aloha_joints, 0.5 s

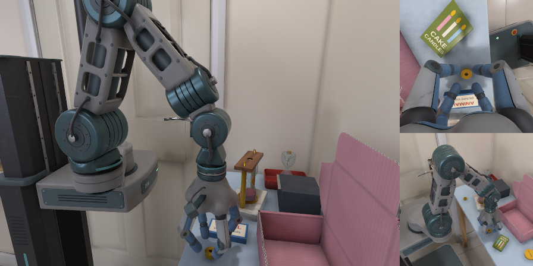R joints 72 -63 12 137 0 31 -125, 374 -199 41, 0 0 -100, -44 90 0, 41, tips 0 -31 157, 30 0 158, 0 30 157, -30 0 157. Torso joints 569. Base. Camera 388 -638 406, -8 96 -26, 100 8 0
[1.260, -1.102, 0.205, 2.397, -0.002, 0.540, -2.180, 0.26, 0.000, -0.031, 0.157, 0.030, 0.000, 0.158, 0.000, 0.030, 0.157, -0.030, 0.000, 0.157, 0.569, 0.000, 0.000, 0.000]

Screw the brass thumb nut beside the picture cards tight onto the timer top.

[1.304, -1.158, 0.293, 2.376, -0.001, 0.472, -2.170, 0.26, 0.000, -0.031, 0.157, 0.031, 0.000, 0.157, 0.000, 0.030, 0.157, -0.030, 0.000, 0.157, 0.568, 0.000, 0.000, 0.000]
